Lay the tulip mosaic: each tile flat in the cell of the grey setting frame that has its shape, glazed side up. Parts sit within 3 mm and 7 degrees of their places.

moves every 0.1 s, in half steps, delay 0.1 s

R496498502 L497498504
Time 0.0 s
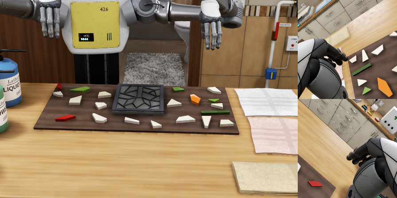C525 R425601601500600500514500401104t509490633i525612635m507613635r489613631e344587641 L557620633500600500486500599104t509510633i525388635m507387635r489387631e595617721

B497496500
B491485500
R494498505 B483472500
L487490505 B477461499
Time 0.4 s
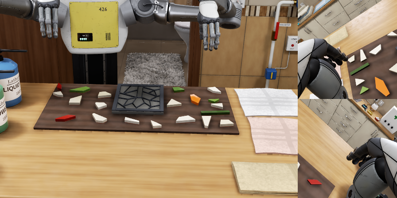C525 R422601602499600501514501401104t509490633i525612635m507613635r489613631e341587643 L554621635499600501486499599104t509510633i525388635m507387635r489387631e592617722

B474456499
B474456500
B477461500
B483473499
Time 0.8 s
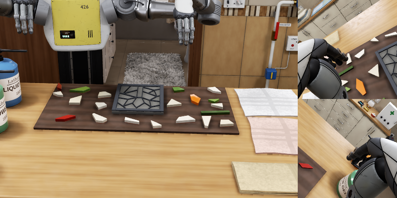C525 R399601612500600500514500401104t509490633i525612635m507613635r489613631e321587651 L531620644500600500487500599104t509510633i525388635m507387635r489387631e573617730

B492487499
hold
hold
hold
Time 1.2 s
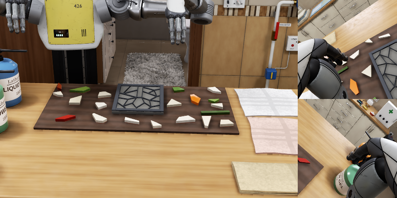C525 R394601614500600500514500401104t509490633i525612635m507613635r489613631e314587654 L527620645500600500487500599104t509510633i525388635m507387635r489387631e565618733

hold
hold
hold
hold
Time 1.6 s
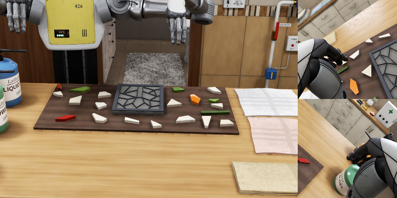C525 R394601614500600500514500401104t509490633i525612635m507613635r489613631e314587654 L526620646500600500487500599104t509510633i525388635m507387635r489387631e565617733

hold
hold
hold
Li499500500m500504500
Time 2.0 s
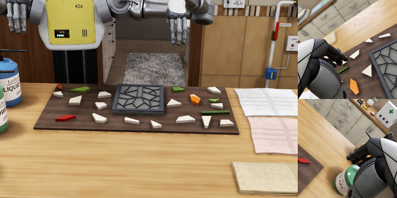C525 R395601614500600500514500401104t509490633i525612635m507613635r489613631e314587654 L527620645500600500487500599104t509510633i525388635m507387635r489387631e565618733

Li497500500m499525496r499517501
Li494500500m499554477r499546491
Li493500500m500555459r500565460
Lm501532455r501547444
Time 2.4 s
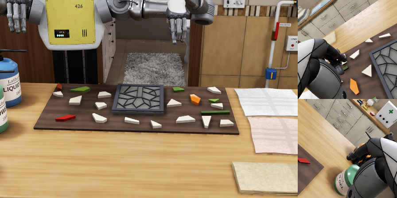C525 R395601614500600500514500401104t509490633i525612635m507613635r489613631e314587654 L527620646500600500487500599079t509510633i519388634m505442611r488439617e565617733

Lm501511474r502518455
Lm501503490
Lm500501494r500500494
R496498502 L498500501t500497501i499501501r500500498
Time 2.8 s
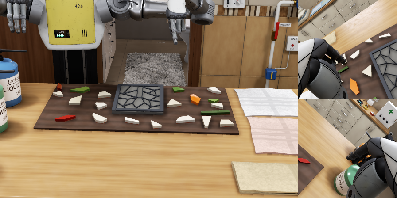C525 R395601614500600500514500401104t509490633i525612635m507613635r489613631e314587654 L527620646500600500487500599073t509510633i517389635m507453583r489457572e565617733

R483498498e487494509 L497512495t501494501i499505501m500500497
R464498492e468488521 L498528483500498500500t502491501i500508501
R425498483e443498534 L498560462t502490500i500509500
R391496474 L499596442500496500500t501491500i500510500
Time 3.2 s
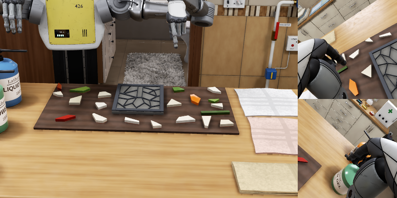C525 R390601612500600500514500401104t509490633i525612635m507613635r489613631e310585657 L527625642500600500486500599061t510502634i516397636m507453580r489457572e565619732

R400498474 L497614429499494498500t502491500i500510500
R434496483 L496616428t501491500i500510500
R469496493 L499606430497496499500t500498500i500500499
R491498500 L503594433497494499500t500489499i501511499m500500498r500500498
